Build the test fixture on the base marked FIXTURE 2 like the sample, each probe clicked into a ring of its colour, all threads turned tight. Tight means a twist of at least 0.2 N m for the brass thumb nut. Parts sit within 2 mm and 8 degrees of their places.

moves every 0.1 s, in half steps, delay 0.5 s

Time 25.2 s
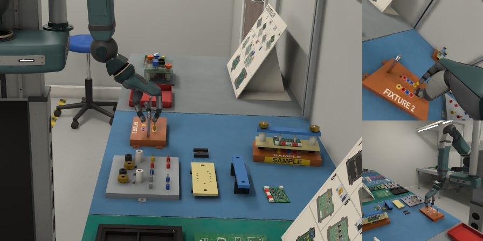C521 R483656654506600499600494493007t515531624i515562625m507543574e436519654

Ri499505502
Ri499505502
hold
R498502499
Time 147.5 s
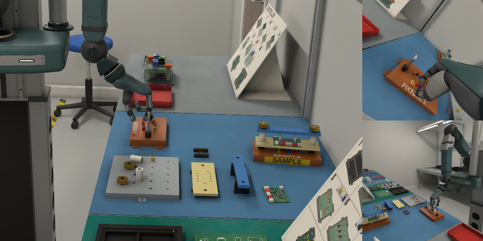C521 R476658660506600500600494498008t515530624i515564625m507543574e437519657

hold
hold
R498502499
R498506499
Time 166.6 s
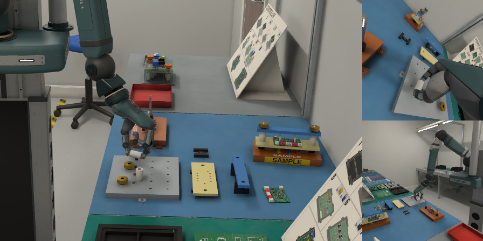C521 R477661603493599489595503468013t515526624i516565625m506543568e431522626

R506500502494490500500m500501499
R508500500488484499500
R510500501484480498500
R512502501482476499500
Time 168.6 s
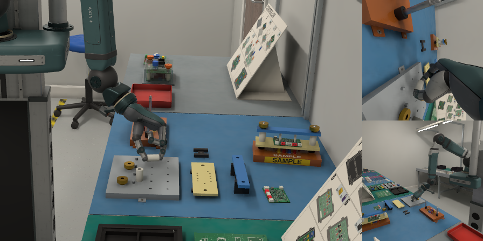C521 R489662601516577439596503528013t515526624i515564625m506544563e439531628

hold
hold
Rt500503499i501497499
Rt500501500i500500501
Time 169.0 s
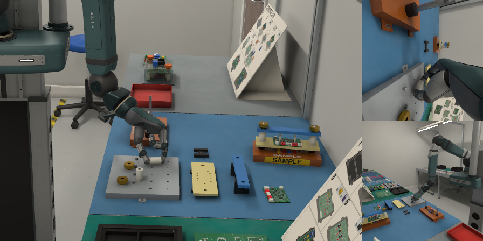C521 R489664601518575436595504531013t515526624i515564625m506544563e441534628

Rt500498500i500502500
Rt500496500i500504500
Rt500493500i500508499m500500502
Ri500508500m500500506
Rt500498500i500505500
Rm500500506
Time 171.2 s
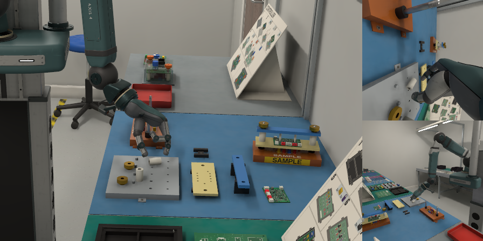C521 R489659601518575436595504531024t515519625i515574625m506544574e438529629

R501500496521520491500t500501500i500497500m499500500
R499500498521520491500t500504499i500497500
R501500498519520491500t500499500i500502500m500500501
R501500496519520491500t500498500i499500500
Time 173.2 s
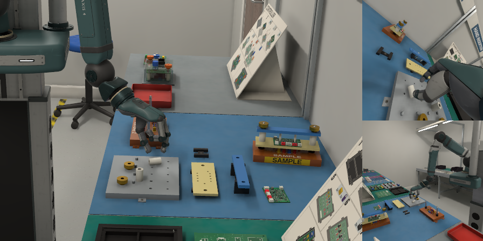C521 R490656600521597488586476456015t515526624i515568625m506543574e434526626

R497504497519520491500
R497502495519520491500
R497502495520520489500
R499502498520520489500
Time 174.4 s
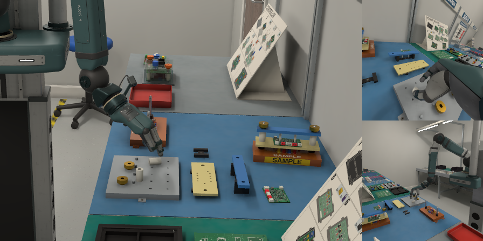C521 R489657600546587517549491413015t515526624i515568625m506543574e435529623

R498502499510510494500
hold
hold
hold
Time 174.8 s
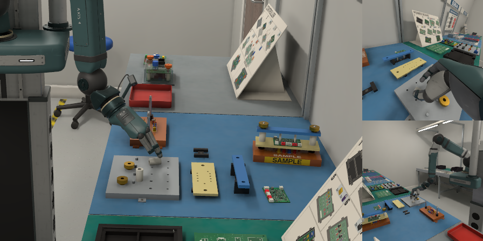C521 R489658600555581521536500407015t515526624i515568625m506543574e435530622

R500512500
R499524502
R499522502
R500516500
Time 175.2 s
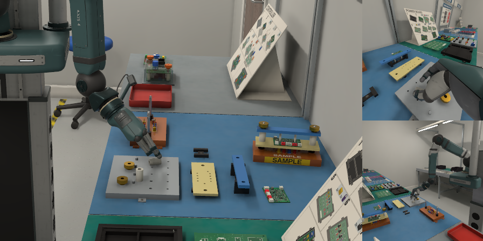C521 R489658600558578522532503405015t515526624i515568625m506543574e435531622

R500514500
R498512499
R500508500
R500502500
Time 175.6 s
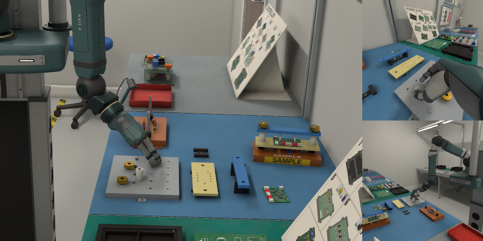C521 R489662600558578523532503405015t515526624i515568625m506543574e437534621

hold
hold
Rt500505500i500497500
hold
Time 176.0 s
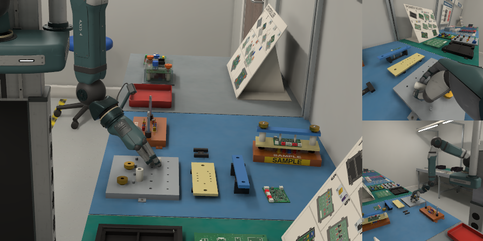C521 R489664600558578522532503405015t515526624i515568625m506543574e438536620

Ri500497500
Rt500504500i500497500
Rt500504500i500497500
Rt500504500i500496500
Rt500504500i500496500
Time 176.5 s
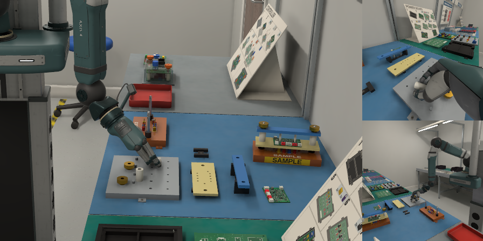C521 R489664600558578522532503405012t515528624i516567625m506543574e438537620

Rt499500500i499500500
Rt500504498i500496498m500500499
Rt501509497i501492497m500500497
R500498500t501511497i502490497
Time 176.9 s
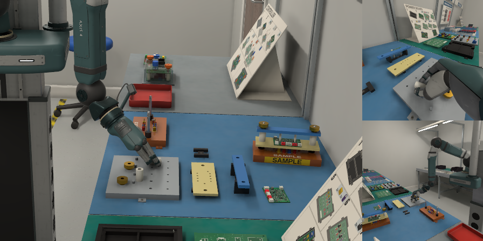C521 R489664600558578522532503405005t515533624i516563625m506543574e438537620

R500492500t501507498i501494498m500500497
R500486500t500503499i500497499m500500497
R500482500m500500497
R500482500m500500497
R500482500m500500497
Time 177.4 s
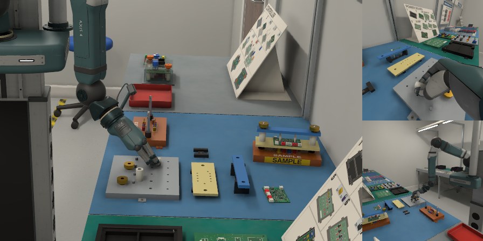C521 R489664600558578522532503405003t515534624i515562625m506543573e438537620

R500482500
hold
R500496500
hold
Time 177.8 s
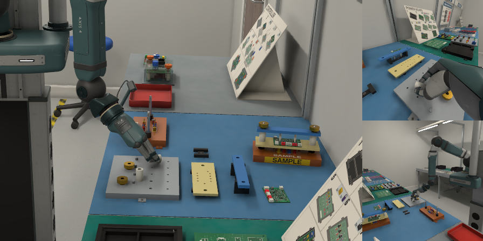C521 R489662600558578522532503405004t515534624i515562625m506544570e437534621

hold
R499498502495496503500
R502498501490490506500
R504498501485486509500
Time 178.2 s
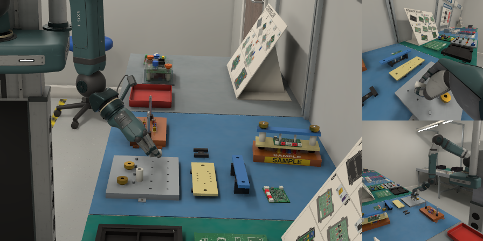C521 R489658600558578522532503405004t515534624i515562625m507544567e436531621

R503498503483482510500
R503498503481480509500
R504498501481480509500
R504498501480480511500
R503500503480480511500
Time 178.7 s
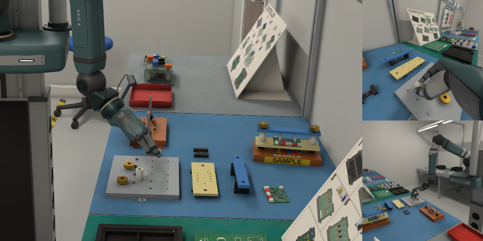C521 R490658600555581521537500407004t515534624i515562625m507544567e435530622

R503500503481480509500
R503498503481480509500
R503498503481480509500
R503498503481480509500
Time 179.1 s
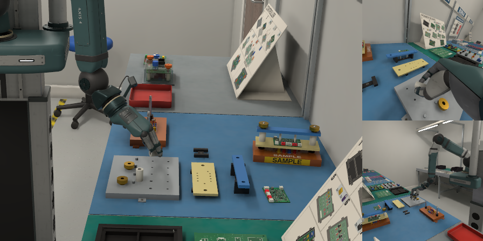C521 R490658600546587517549491413004t515534624i515562625m507544567e435530622

R503500503481480509500
R503500503481480509500
R503500503481480509500
R503498503481480509500
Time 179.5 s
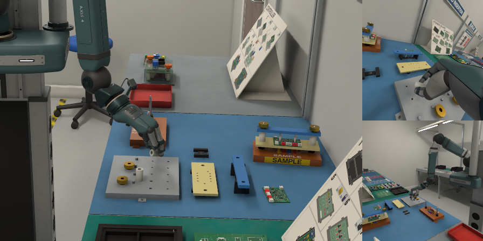C521 R490658600536593509564483425004t515534624i515562625m507544567e435529624

R503500505481480509500
R503500505481480509500
R503500503480480511500
R503500503480480511500
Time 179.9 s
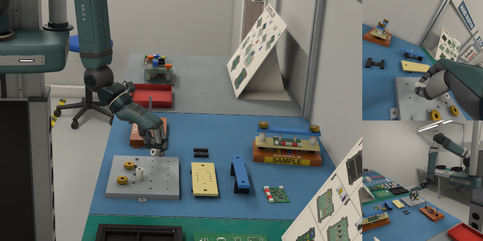C521 R491658601528596500576478439004t515534624i515562625m507544567e435529625

R503500505481480509500
R503500505481480509500
R503500505481480509500
R501500504479480509500
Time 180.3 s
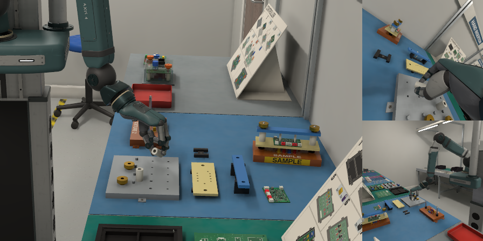C521 R491658601522597490585476453004t515534624i515562625m507544567e436528626

R501500502479480509500
R501502502481480509500
R503502505481480509500
R501502504479480509500
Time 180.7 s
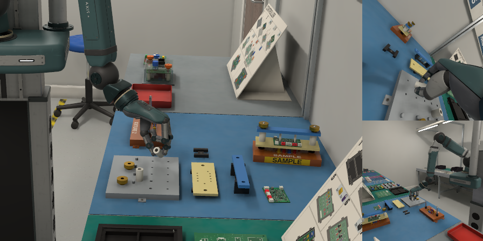C521 R492658601516596477594478472004t515534624i515562625m507544567e436528627

R501500502480480507500
R501502504480480507500
R501502504481480509500
R501502504481480509500
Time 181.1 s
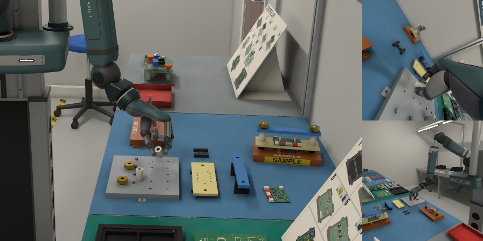C521 R492658601514593467597481488004t515534624i515562625m507544567e437528628

R501500502479480509500
R501502502479480509500
R501502502480480507500
R499502502481482507500
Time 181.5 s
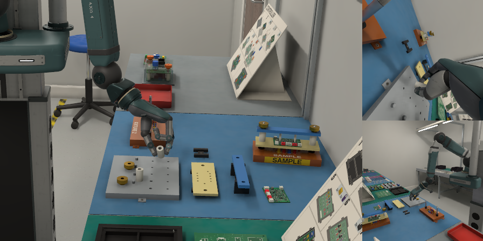C521 R492659602515588454599487506004t515534624i515562625m507544567e438529629

R499506502486488505500
R499510502493492502500
R499506502498496501500
R500502500
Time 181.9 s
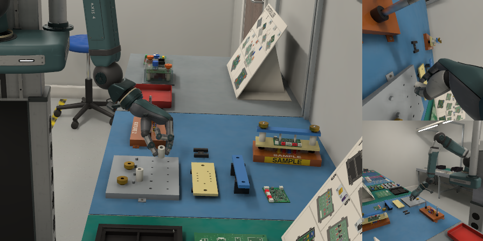C521 R493659602517580442597497525004t515534624i515562625m507544567e439529630

R500500500500500500500
hold
R500502500
R500508500
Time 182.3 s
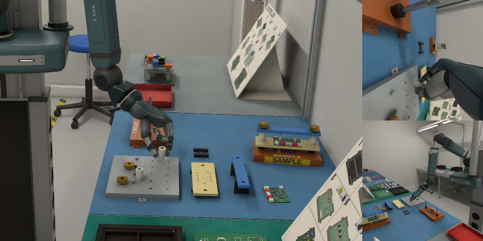C521 R493660602519575437595503532004t515534624i515562625m507544567e440531630

R500516500
R500516500
R500512500
hold
hold
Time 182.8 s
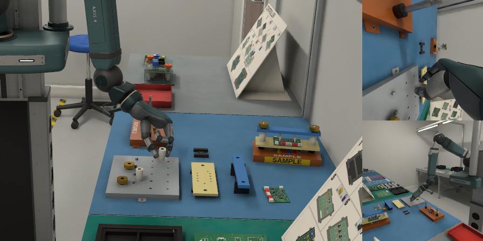C521 R493660602519575437594503533004t515534624i515562625m507544567e440531630

hold
Ri501498500
Rt500501500i500499500
Rt500499500i500501500
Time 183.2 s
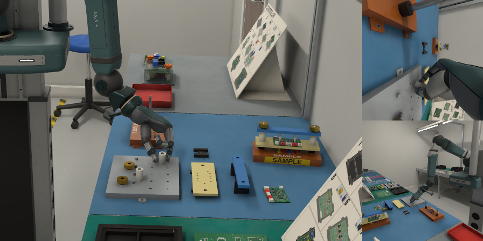C521 R493664602519575437594503533004t515534624i515562625m507544567e441534629

Rt500496500i500503500
Rt500496500i500504500
hold
Rt500496500m500500502
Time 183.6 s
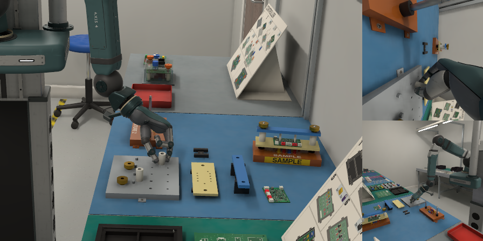C521 R493664602519575437594503533004t515534624i515562625m507544567e441534629

Rt500496500m500499504
Rm500498504
Rm500499504
Ri499501500
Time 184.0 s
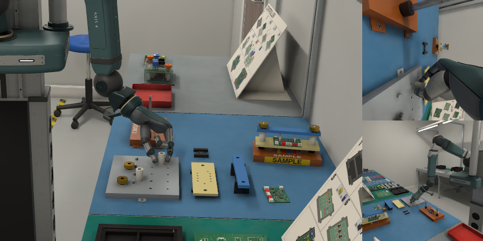C521 R493664602519575437594503533009t515530624i516566625m507544567e441534629

hold
R500494500m500501501
R500472500m500501501
R499448502m500501501
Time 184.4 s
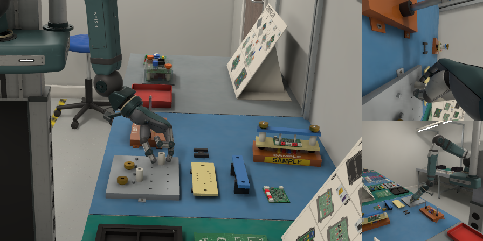C521 R493664602519575437594503533013t515527624i516567625m507542571e441534629

R503444513506504500500m500501501
R505454526515506500500
R510466534519510499500
R511474538523512498500m499500501
R510480540523512498500
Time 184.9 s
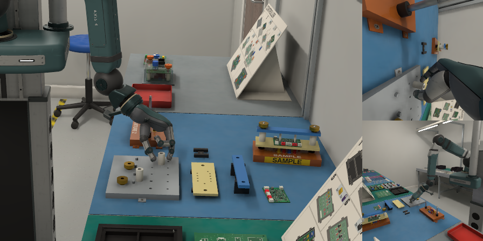C521 R493661602519575437594503533014t515526624i515568625m507543573e440532630

R510482540523512500500
R512482540523512500500
R512480540521512499500
R510482540521512499500
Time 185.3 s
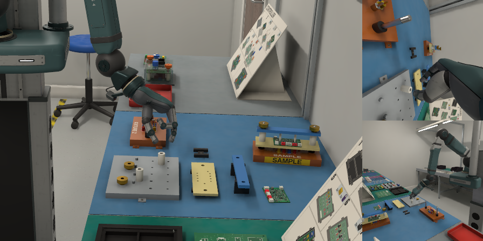C521 R495650608517582445596499528014t515526624i515568625m507543574e434521636

R512484540522512502500
R512484540522512502500
R512484542520512501500
R510484540520512501500
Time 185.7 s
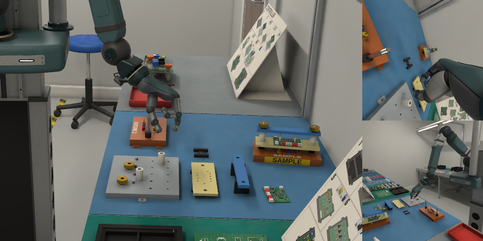C521 R497647616514589457598494519014t515526624i515568625m506543574e432518639

R510484540520514501500
R512484540520514501500
R512486542520514503500
R510488540520514503500
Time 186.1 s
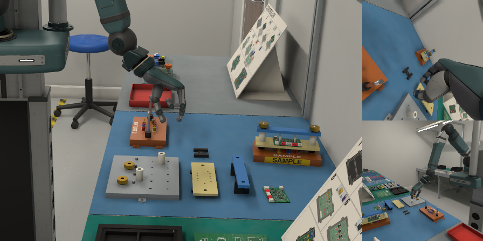C521 R499643626510596473599492508014t515526624i515568625m506543574e430514644

R509490537518514503500
R508494531514510502500
R507498520508506502500
R503500511504502501500
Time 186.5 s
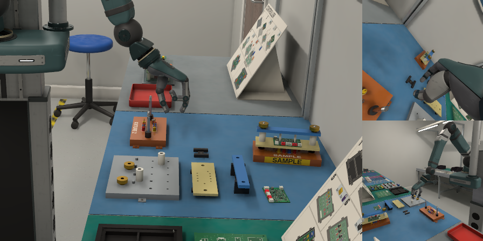C521 R502640635506599487600493496014t515526624i515568625m506543574e428512648

R499500504502502501500
hold
hold
hold
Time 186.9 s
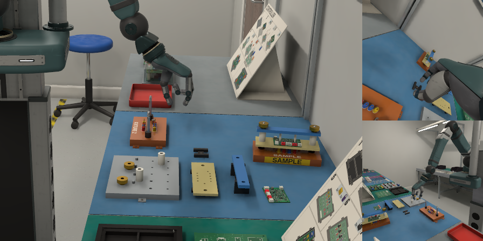C521 R503638642504600498599496487014t515526624i515568625m506543574e428511650

Rt500496501i501505501m500500504
Rt500484502i501515502m499505522
Rt500471501i504526501m499529543
Rt501468498i507530498m499552544
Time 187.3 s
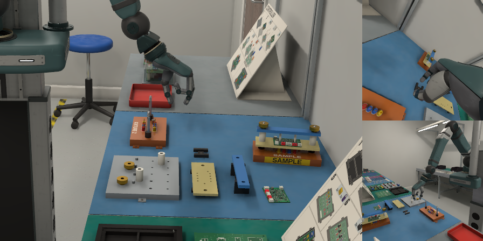C521 R504638644503600500599497486014t515526624i515568625m506543574e428511651

Rt501476497i505519498m501552527
Ri505512498m501537508
Rm501518500
hold
hold
